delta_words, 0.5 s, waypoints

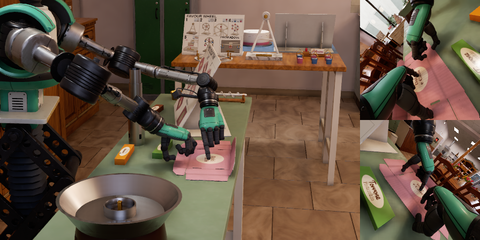R 2 590 1611, 17 98 4, 95 -18 27, 16, tips 17 25 106, 17 68 108, 6 44 74, -10 40 66, -21 39 60. L 87 591 1699, 8 100 0, 1 0 100, 66, tips 16 9 123, 15 -102 125, 6 -44 74, -10 -40 66, -21 -39 59. Camera 1454, 0 28 96, 100 0 0

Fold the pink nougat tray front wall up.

R down 20 away 4 ccw 8 open 1t500500500i500500500m500500500r500500500l500500500 L left 5 down 22 away 4 tipaway 2 cw 3 tipleft 1 close 15t500495501i504514503m500500500r500500501l500500500
